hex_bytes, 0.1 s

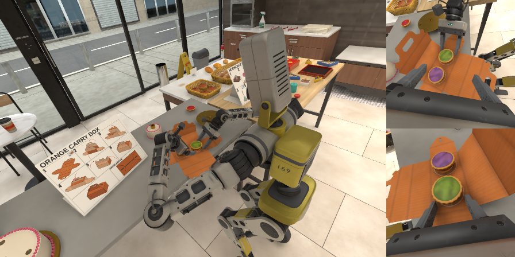R -27 764 858, -64 70 -31, -43 0 90, 66. L -102 643 722, 35 71 61, 60 33 -73, 110. Base. Camera 781, -6 60 80, 99 10 0

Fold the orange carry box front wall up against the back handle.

8008008008008008006587C08BE8057E28348CE00B800800800
